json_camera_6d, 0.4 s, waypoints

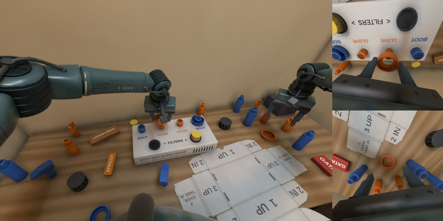R 480 34 605, 1 76 65, -83 -36 43, 80. L -21 31 606, 1 55 83, -100 -4 4, 57. Base. Head -8 41. Camera 541, 0 -76 -65
{"right": {"position": [0.480, 0.034, 0.605], "rotation": [-0.564, 0.545, -0.621, -0.826, -0.362, 0.432], "gripper": 0.080}, "left": {"position": [-0.021, 0.031, 0.606], "rotation": [-0.060, 0.832, -0.552, -0.998, -0.044, 0.043], "gripper": 0.057}, "base": [0.000, 0.000, 0.000], "head": [-0.141, 0.714]}

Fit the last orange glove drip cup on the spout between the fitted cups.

{"right": {"position": [0.480, 0.092, 0.654], "rotation": [-0.564, 0.544, -0.621, -0.826, -0.362, 0.432], "gripper": 0.080}, "left": {"position": [-0.022, 0.045, 0.615], "rotation": [-0.061, 0.831, -0.552, -0.998, -0.045, 0.042], "gripper": 0.053}, "base": [0.000, 0.000, 0.000], "head": [-0.141, 0.713]}
